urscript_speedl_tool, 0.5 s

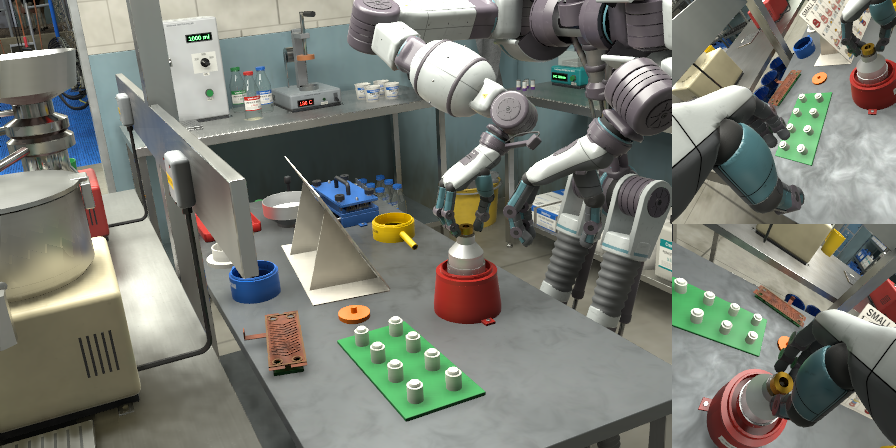R 232 517 1374, 0 100 1, -99 0 -16, 28, tips 21 33 153, 34 85 155, 9 79 154. L 315 412 1020, -1 100 0, 90 1 -44, 69, tips 21 -13 153, 34 -102 155, 9 -103 155. Base. Camera 716, -3 34 94, 100 9 0

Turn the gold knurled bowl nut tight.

speedl(in_tool([0.000, 0.000, 0.000, 0.00, 0.01, -1.97]), a=5) # right
rq_move(180) # right
set_thumb([0.000, 0.000, 0.000]) # right
set_index([0.000, -0.006, 0.000]) # right
set_middle([0.000, 0.003, 0.001]) # right
speedl(in_tool([0.000, 0.000, 0.000, 0.00, 0.00, 0.00]), a=5) # left
rq_move(106) # left
set_thumb([0.000, 0.000, 0.000]) # left
set_index([0.000, 0.000, 0.000]) # left
set_middle([0.000, 0.000, 0.000]) # left
set_base([0.000, 0.000, 0.000])
